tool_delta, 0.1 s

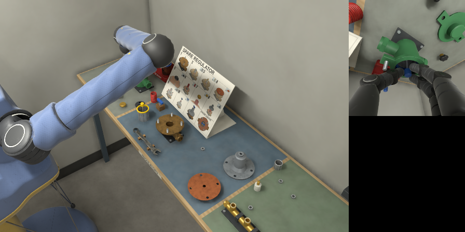R -219 1105 1584, 12 85 52, -91 -11 39, 12, tips 0 -18 176, 15 15 177, -15 16 178. Base. Camera 1233, -2 68 73, 100 2 0

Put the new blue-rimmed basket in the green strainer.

R500500500500500500512t500494501i500507501m500507500 B500500500
